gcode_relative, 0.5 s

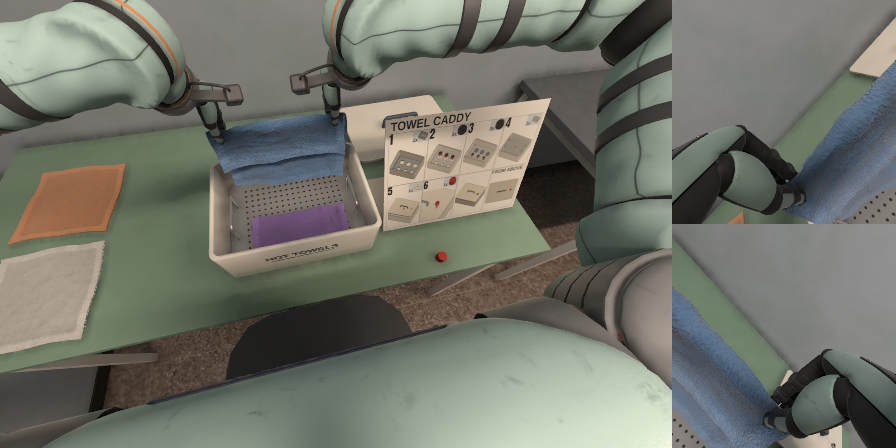R 471 -99 1107, 0 0 -100, 100 1 0, 1, tips 12 29 105, 18 43 106, 4 42 106. L 467 105 1106, 0 1 -100, -100 -2 0, 1, tips 12 -28 106, 19 -42 106, 3 -41 106. Base. Camera 98 -15 1402, 45 -12 -89, -22 -97 2

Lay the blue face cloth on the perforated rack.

T1 G91 G1 X6.4 Y1.8 Z-32.2 A-0.1 B-0.3 C0.8 S0.0
T2 G91 G1 X3.2 Y1.6 Z-32.4 A0.0 B0.1 C1.0 S0.0
